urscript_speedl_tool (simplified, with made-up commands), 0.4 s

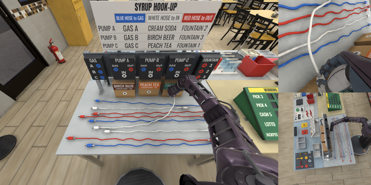R 251 598 503, 33 83 44, -90 42 -13, 9, tips 14 30 103, 20 51 106, 7 52 106, -9 36 47, -18 35 43. Base. Head -9 49. Camera 660, 0 75 66, 100 0 0

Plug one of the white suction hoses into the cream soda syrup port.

speedl(in_tool([0.001, -0.001, 0.000, 0.00, -0.02, 0.00]), a=5)
rq_move(255)
set_thumb([0.002, 0.004, -0.002])
set_index([0.000, 0.000, 0.000])
set_middle([0.000, 0.000, 0.000])
set_ring([0.000, 0.000, 0.000])
set_little([0.000, 0.000, 0.000])
set_base([-0.001, 0.000, -0.002])
set_head([0.00, 0.00])
